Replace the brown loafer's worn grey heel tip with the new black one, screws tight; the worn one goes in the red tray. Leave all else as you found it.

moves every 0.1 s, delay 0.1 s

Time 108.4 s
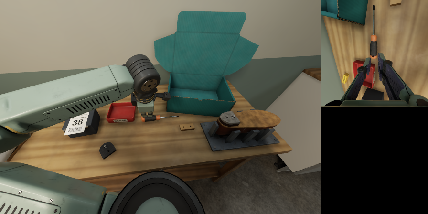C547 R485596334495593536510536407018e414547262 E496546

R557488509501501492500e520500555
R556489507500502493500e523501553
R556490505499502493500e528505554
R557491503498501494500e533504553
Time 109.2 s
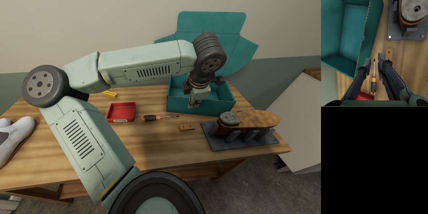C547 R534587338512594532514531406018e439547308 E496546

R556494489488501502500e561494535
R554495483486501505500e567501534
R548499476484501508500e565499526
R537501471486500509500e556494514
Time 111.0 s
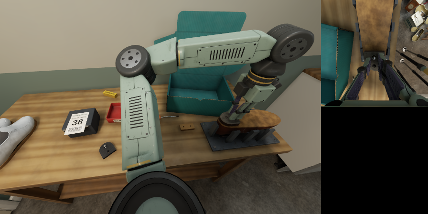C547 R568588323500600500511500401018e480545328 E496546

R500501500
R500500500500500500488
hold
hold
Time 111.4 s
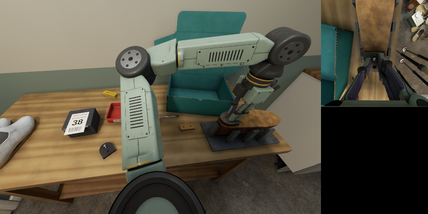C547 R569589323500600500511500401018e480545328 E496546

hold
hold
hold
R500500500500500500497
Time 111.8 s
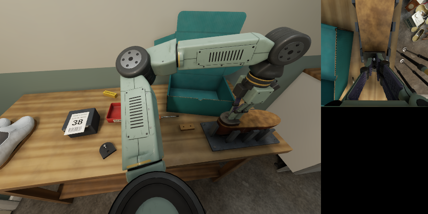C547 R569589323500600500511500401008e480545328 E496546

hold
hold
hold
hold
R500493500
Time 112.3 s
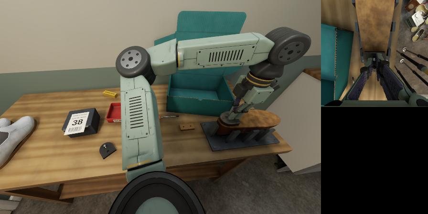C547 R569589323500600500511500401008e480545328 E496546

R500486500
R500484500
R500487502
R498491510501500499500
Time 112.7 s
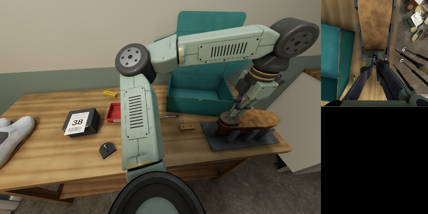C547 R569584323500600500511500401008e480543327 E496546

R494495519503501498500
R482499526508503495500
R468501529513505492500
R454503525516506492500
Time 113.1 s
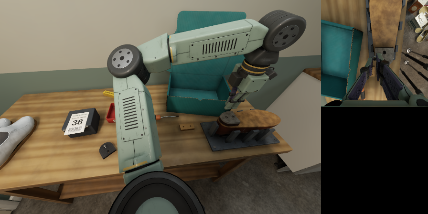C547 R563582331505600508509508401008e475543326 E496546

R448505518517507494500
R446507511515507498500
R445508506511507501500e447523474
R443509503509506504500
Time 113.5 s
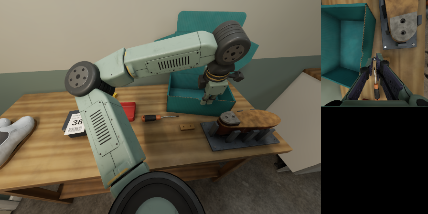C547 R541584338514595529500530404008e449550317 E496546

R442509500507506506500
R444509497504506508500e458504457
R444510496502506510500e462502455
R443511494501505510500e466506454
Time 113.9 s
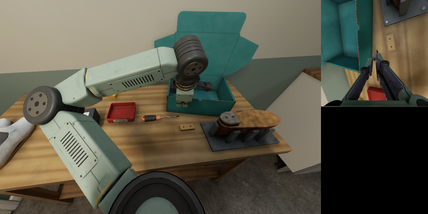C547 R514589338508592537486538409008e424559297 E496546

R444511493500505510500e469502449
R444511492499505510500e473503448
R445511490498505510500e477509451
R445513488497505510500e480504445
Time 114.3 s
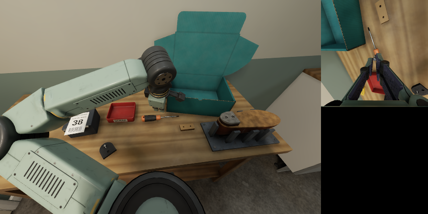C547 R490594334498593537474535410008e412562275 E496546

R446513486495506509500e485504446
R446512484493506508500e489509451
R447513483491505506500e493503449
R448515481489505504500e497499450
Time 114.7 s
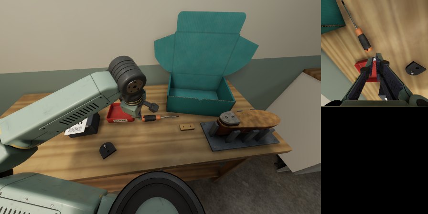C547 R470599328491595530464525410008e408565258 E496546

R450515478488505502500e502494453
R452515475487506500500e502501457
R454516471486505497500e505499460
R461517468487504495500e507498461
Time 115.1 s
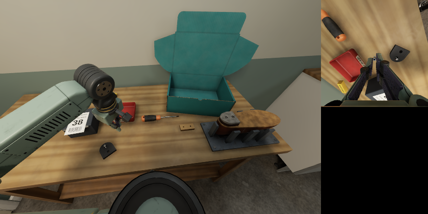C547 R446606317493599511456507411008e408565233 E496546

R468516467489504495500e507501464
R481512473493503496500e507499470
R490509480e509490476
R497505489e507489486
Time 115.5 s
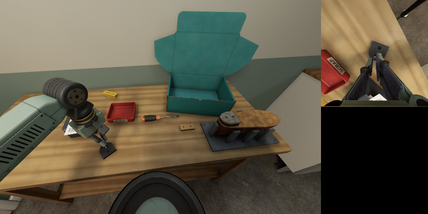C547 R437611306500600501452501412008e411565221 E496546

hold
hold
hold
hold
